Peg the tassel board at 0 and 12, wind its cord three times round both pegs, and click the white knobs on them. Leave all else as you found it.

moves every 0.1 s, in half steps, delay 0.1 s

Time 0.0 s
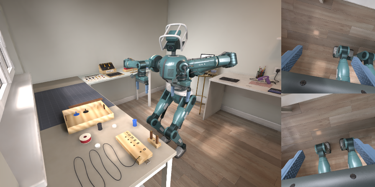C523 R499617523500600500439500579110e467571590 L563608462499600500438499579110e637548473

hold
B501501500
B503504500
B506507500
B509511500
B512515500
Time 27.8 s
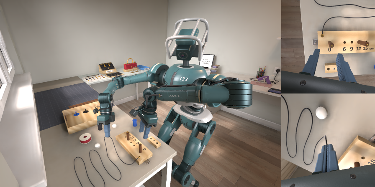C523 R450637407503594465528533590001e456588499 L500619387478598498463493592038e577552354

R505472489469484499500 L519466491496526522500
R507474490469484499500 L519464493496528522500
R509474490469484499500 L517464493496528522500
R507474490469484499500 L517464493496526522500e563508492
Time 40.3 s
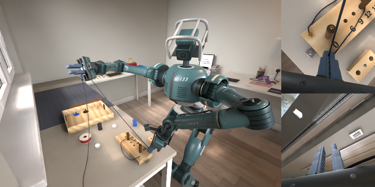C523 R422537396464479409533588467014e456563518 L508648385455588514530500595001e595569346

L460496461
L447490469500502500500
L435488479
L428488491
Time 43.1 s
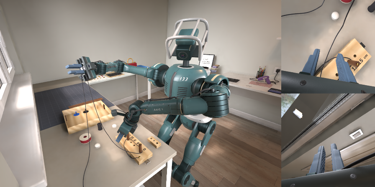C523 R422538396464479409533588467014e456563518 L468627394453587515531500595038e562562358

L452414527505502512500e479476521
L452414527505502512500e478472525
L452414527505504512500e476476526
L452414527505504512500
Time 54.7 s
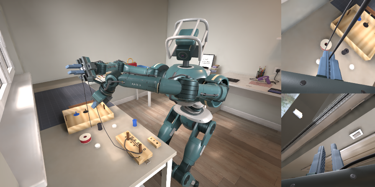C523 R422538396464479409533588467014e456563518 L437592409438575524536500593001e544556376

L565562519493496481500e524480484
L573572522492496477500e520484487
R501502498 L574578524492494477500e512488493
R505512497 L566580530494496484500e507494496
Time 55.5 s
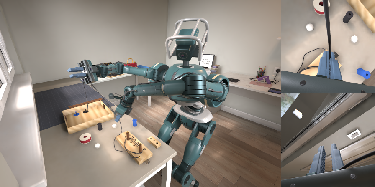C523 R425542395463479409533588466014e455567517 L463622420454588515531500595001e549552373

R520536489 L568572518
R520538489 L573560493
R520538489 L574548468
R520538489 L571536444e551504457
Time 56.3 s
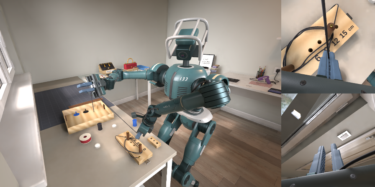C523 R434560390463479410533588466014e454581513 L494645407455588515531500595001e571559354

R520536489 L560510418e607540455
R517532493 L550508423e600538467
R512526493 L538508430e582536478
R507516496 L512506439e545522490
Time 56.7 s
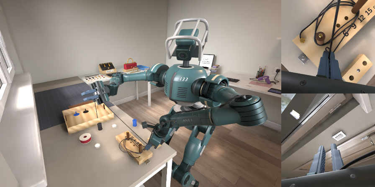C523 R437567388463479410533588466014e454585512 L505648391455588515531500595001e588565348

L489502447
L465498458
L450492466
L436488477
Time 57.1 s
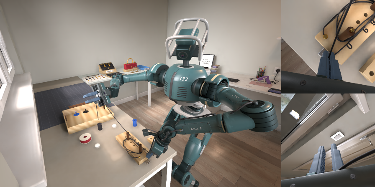C523 R438569387463479410533588466014e454587511 L504648379455588515531500595001e593568346

L427486486
L422494510e426500518
L426502532e422498523
L438504553e430498525
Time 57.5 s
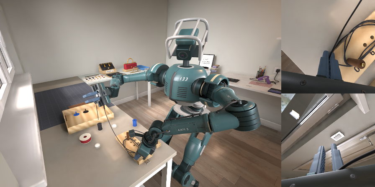C523 R438569387463479410533588466014e454587511 L486646378455588515531500595001e576569350

L452506563e436496527
L467506555
L478504539
L490502520
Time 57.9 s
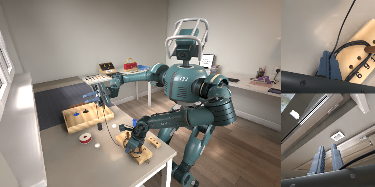C523 R438569387463479410533588466014e454587511 L477647390455588515531500595001e565568355

L496500505
hold
hold
hold
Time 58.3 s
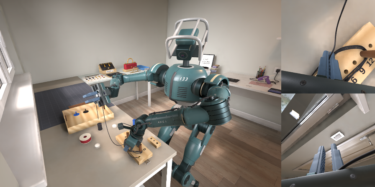C523 R438569387463479410533588466014e454587511 L476647392455588515531500595001e564568356

hold
hold
hold
hold
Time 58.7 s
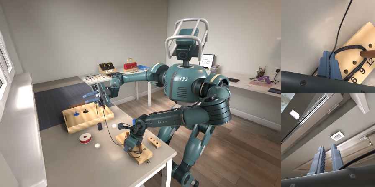C523 R438569387463479410533588466014e454587511 L476647392455588515531500595001e564568356

hold
hold
hold
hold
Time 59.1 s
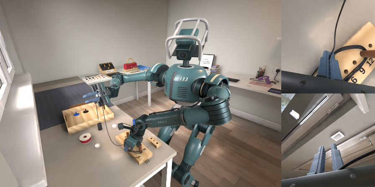C523 R438569387463479410533588466014e454587511 L476647392455588515531500595001e564568356

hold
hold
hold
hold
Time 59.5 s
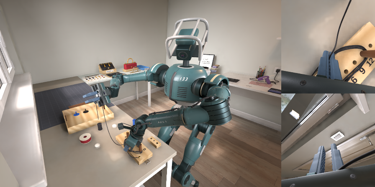C523 R438569387463479410533588466014e454587511 L476647392455588515531500595001e564568356

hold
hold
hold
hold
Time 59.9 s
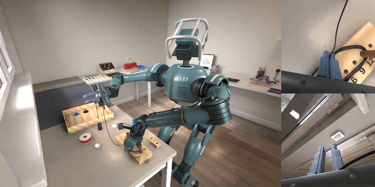C523 R438569387463479410533588466014e454587511 L476647392455588515531500595001e564568356

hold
R500510494504496501500 L500500500500500500511
R498524485510494501500 L500498500500500500537
R497540474518490503500 L501484498
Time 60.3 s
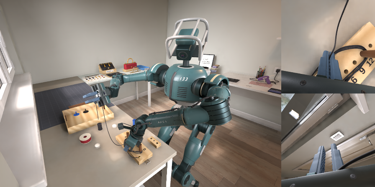C523 R438570386465481408533589468014e454586511 L476647392455588515531500595010e564568356

R497550468524484505500 L501466498
R498556464525482506500 L502444494
R497562461527482506500 L507428492e524462497
R497564461529482507500 L522424490501502502500e538464491
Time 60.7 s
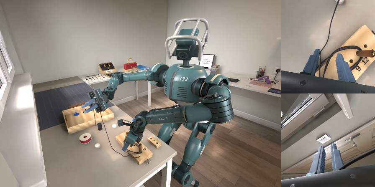C523 R437582379476496403532594488014e454581506 L476638391455588514531500595038e568563355

R496562463527482506500 L539432489503502505500e560470482
R499562468527482506500 L559444484504502507500
R500562473530482505538 L574454482505504512500
R503554482530484505500 L585460482504504514500
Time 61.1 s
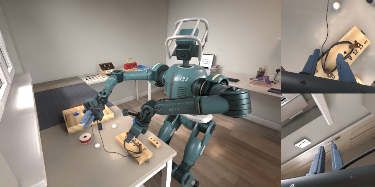C523 R437594372488514402528595510014e455576499 L484625388452586516532500595038e579559351

R507550492529486507500 L587464480505504512500
R506546502531488507500 L587466480505504512500
R506544508532490505500 L587466480507504512500
R510540516534492506500 L589464481507504512500
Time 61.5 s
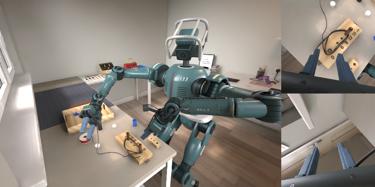C523 R438606370498535407522591534047e458567491 L503617383444580521535500594038e605562347

R513540520534492506500 L587464482505504512500
R510538522532492505500 L587464482505504512500
R510540524532490505500 L587464480505506512500
R512538524534490506500 L583466481505506510500
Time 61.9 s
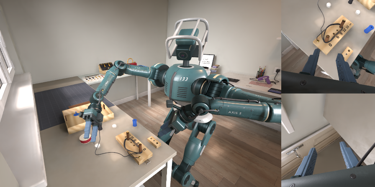C523 R440616374502560420515579559052e464556484 L525607379436572526538500593038e638575355

R514538523534492506500e519484472 L574470482505504510500
R512538522533492508500e516494475 L556476486504502507500
R512538524532490505500e514500475 L536484492503502505500
R512536524532490505500e514502475 L516494496
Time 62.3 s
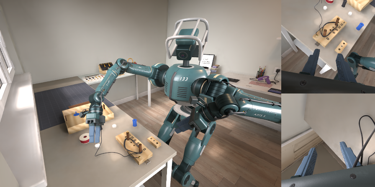C523 R443624380504578438506562578052e467554478 L540601375432567530540500592038e651583363

R511538526534490506500e512510474 L505498497
R511538526532492505500e510514474
R512536524532492505500e512516472
R512534524534490506500e515520471
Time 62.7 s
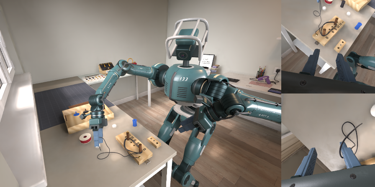C523 R445632385505591459499541591052e470557472 L541601375431566530540499592038e652583364

R511534526532490505500e511524470
R509534526531492507500e512526472
R510530524529492507500e513528470
R509524517524492503500e514524475
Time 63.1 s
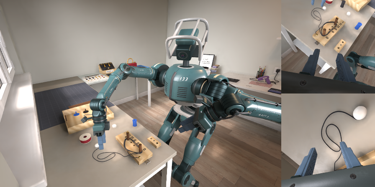C523 R448639391502598482491518598052e473562466 L541601375432566530540499592038e651583364

R507516512516494503500e507518483
R502508507508498502500
hold
hold
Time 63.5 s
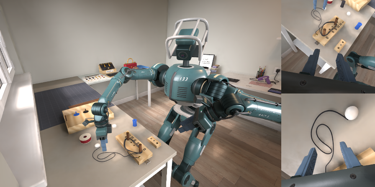C523 R449642393501600493487507599052e474565464 L541601375432566530540499592038e652583364

R498484501
R494468505e490492512
R491452508e484492518
R489448509500502500500e487490517
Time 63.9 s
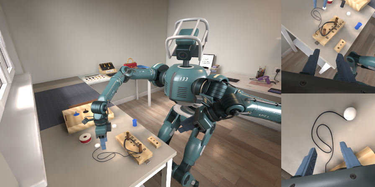C523 R448639394501600493487507599052e473563465 L541601375432566530540499592038e652583364

R486458512502512501500e495484511
R483478514502524499500
R481498513502530499500
R481512515502532499500e489514507
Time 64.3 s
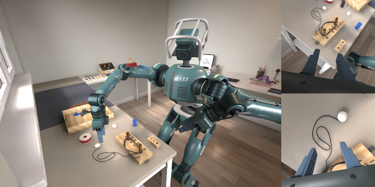C523 R445630397500600494500506600052e471561469 L541601375432566530540499592038e652583364

R480518517502532499500e488516511
R480518517502532499500
R481520515504532499500
R481520515502532501500
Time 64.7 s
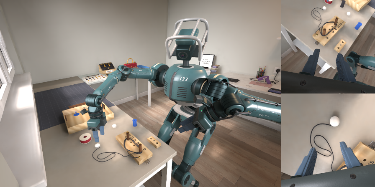C523 R440634400500600496524504597052e469564470 L541601375432566530540499592038e652583364

R483518516502530501500e489516509
R482518518502532499500e489520509
R481520515502532499500
R481518513502532499500
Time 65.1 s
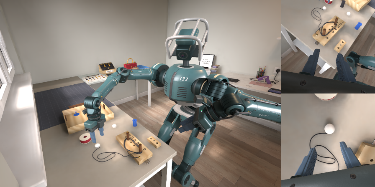C523 R437638404500600498544502590052e468567471 L541601375432566530540499592038e652583364

R483516514502530499500
R485516514502526501500
R488512511502520501500
R492508506502514501500
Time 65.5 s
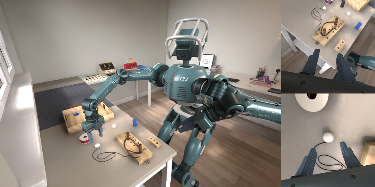C523 R433642407500600499565500576052e467569472 L541601375432566530540499592038e652583364

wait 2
R500500500
hold
R500502500
R499514502
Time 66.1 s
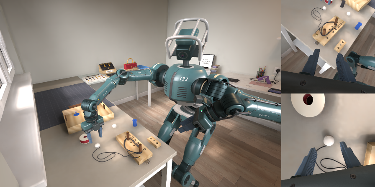C523 R432642408500600500568500573052e467570471 L541601375432566530540499592038e652583364

R501530502
R501544502e496530501
R501550502e496538501
R499544502e499532498
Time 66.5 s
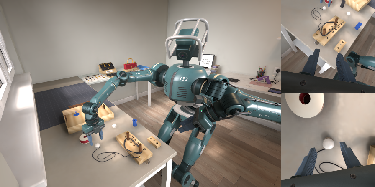C523 R432648408500600500568500573052e467574472 L541601375432566530540499592038e652583364

R498532499e504518493
R500518500e502508499
hold
hold
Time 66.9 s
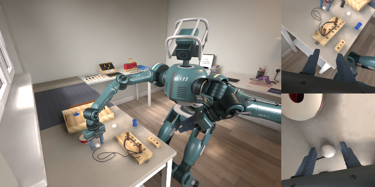C523 R432655408500600500568500573052e467578471 L541601375432566530540499592038e652583364

hold
R500502500500500500460
R500502500500500500460
R500502500500500500460
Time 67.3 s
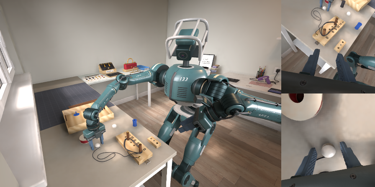C523 R432655408500600500568500573044e467578471 L541601375432566530540499592038e651583364

R500502500500500500460
R500502500500500500465
hold
R500498500
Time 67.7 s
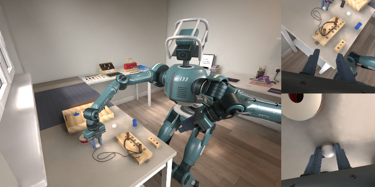C523 R432655408500600500568500573028e467578471 L541601375432566530540499592038e651583364

R502484501
R504462501
R506434500
R510412501
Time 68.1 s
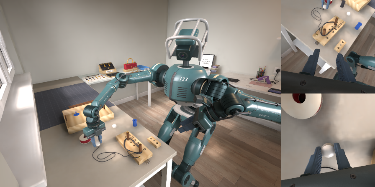C523 R433650408500600500568500573028e466576472 L541601375432566530540499592038e651583364

R514406502
R515412505
R520428504501492498500
R524444503501484498500
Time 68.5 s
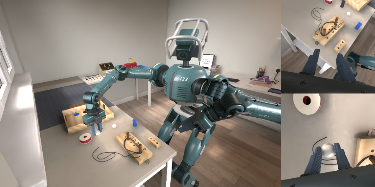C523 R437629409500600500566500575028e465562477 L541601375432566530540499592038e651583364

R528464504500476500500
R532478505500468500500
R534490504501466498500
R536498505501466498500e499484510
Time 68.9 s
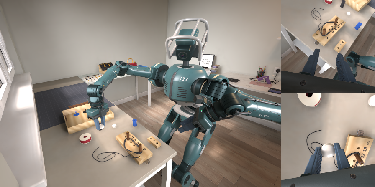C523 R444623410500600500548500588028e465557480 L541601375432566530540499592038e651583364

R538500505500464500500
R538500505500464500500
R538502505500466500500
R536500505500466500500
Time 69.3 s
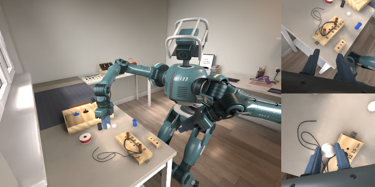C523 R452623411500600500523500597028e465554483 L541601375432566530540499592038e652583364

R538500505500466500500
R538500505501466498500
R538500505501466498500
R536500506500466500500
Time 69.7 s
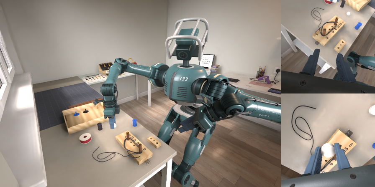C523 R459623411500600500500500600028e464554484 L541601375432566530540499592038e652583364

R536500506500466500500
R538500505500464500500
R538500505500464500500e504492501
R538500505501466498500
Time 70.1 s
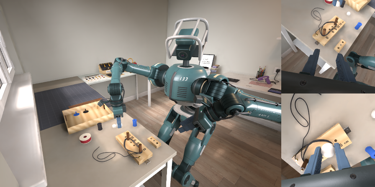C523 R468623413500600500473500596028e464553486 L541601375432566530540499592038e652583364

R536500505501468498500
R532500503500470500500
R526500504500478500500
R518500503500484500500
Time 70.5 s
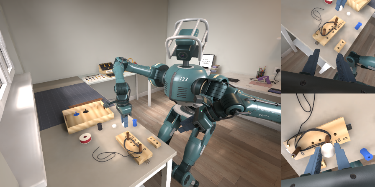C523 R475623413500600500451500587028e465552486 L541601375432566530540499592038e651583364

hold
R502500501
hold
hold
R501516498
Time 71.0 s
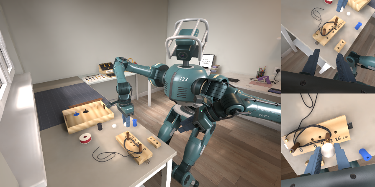C523 R477623414500600500447500585028e465552486 L541601375432566530540499592038e651583364

R501532498
R501544498
R502548499
R502540499
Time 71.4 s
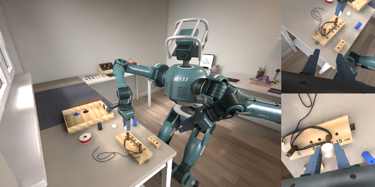C523 R477632413500600500447500585028e464556484 L541601375432566530540499592038e651583364

R500530500
R500524500e499506496
R500522500e501502496
R500522500
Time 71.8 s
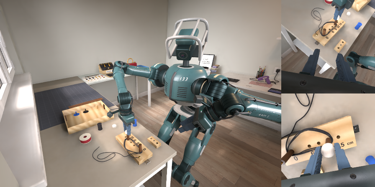C523 R477637413500600500447500585028e464558483 L541601375432566530540499592038e652583364

R500528500
R499528502
hold
hold
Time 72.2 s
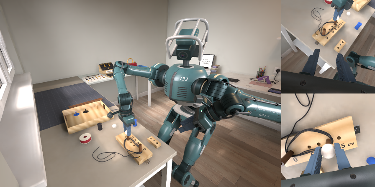C523 R477638413500600500447500585029e464558482 L541601375431566530540500592038e652583364

R499510502501500498510
R499502502501500498512
R500498500
hold
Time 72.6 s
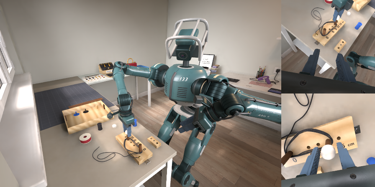C523 R477638413501600500447500585040e463559483 L541601375432566530540499592038e652583364

hold
R500498500500500500512
R500482500
R500464500
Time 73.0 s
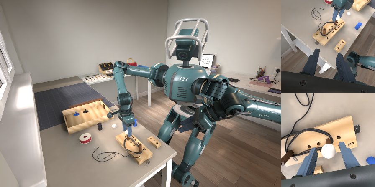C523 R477636413501600500447500585052e464558483 L541601375432566530540499592038e651583364

R497442503
R493428508
R481442528500502500500
R467472547500504500500
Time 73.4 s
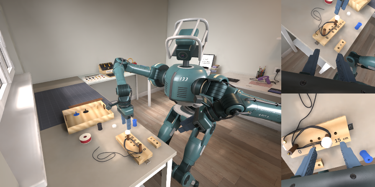C523 R476624415501600500447501585052e464553486 L541601375432566530540499592038e651583364

R451500567502506501500e482492566
R445518580502508501500
R442524583500510500500
R442528581500508500500
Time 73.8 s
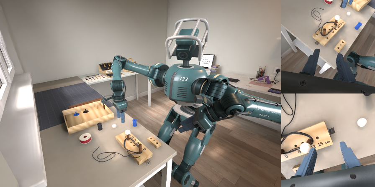C523 R466624430500600500452500588052e460552500 L541601375432566530540499592038e652583364

R445536578502508501500
R449542572502508501500e493520565
R456550564e495522557
R463556554e496526543
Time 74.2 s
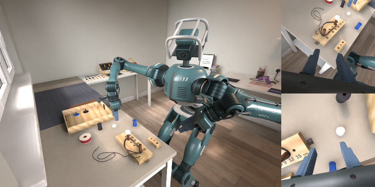C523 R454633447500600500457500590052e457557517 L541601375432566530540499592038e652583364

R474548538
R482534524500500500500
R491518510
hold
